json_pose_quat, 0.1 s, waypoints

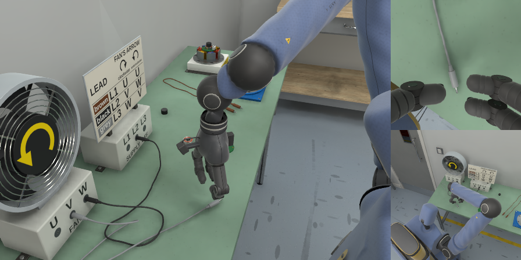R 467 39 920, 1 1 -100, 82 -58 0, 22, tips 0 -23 159, 15 22 160, -15 22 160. Base. Camera 121 551 1517, 50 -65 -57, -80 -60 -1
{"arm": {"position": [0.467, 0.039, 0.920], "rotation": [0.002, -0.888, -0.461, -0.008], "gripper": 0.022, "thumb": [0.000, -0.023, 0.159], "index": [0.015, 0.022, 0.160], "middle": [-0.015, 0.022, 0.160]}, "base": [0.000, 0.000, 0.000]}

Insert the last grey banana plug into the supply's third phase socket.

{"arm": {"position": [0.453, 0.018, 0.908], "rotation": [0.004, -0.811, -0.585, -0.002], "thumb": [0.000, -0.024, 0.159]}, "base": [0.000, 0.000, -0.001]}
